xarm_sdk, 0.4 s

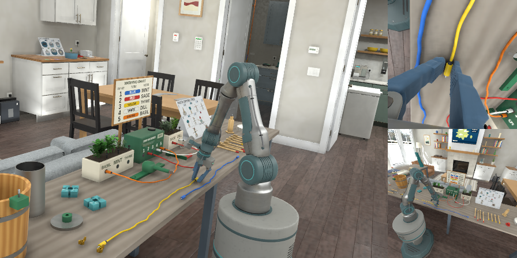R 400 -186 17, 26 -6 -96, 96 1 26, 17. Base. Camera -337 1434 743, 42 -87 -25, -88 -45 11
arm.set_servo_cartesian([399.5, -185.6, 16.6, 164.8, 3.3, 89.4])
arm.set_gripper_position(165)
base.move(0.0, 0.0, 0.0)

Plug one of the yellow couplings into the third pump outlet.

arm.set_servo_cartesian([400.2, -185.8, 11.3, 164.7, 3.4, 89.5])
base.move(0.0, 0.2, 0.0)
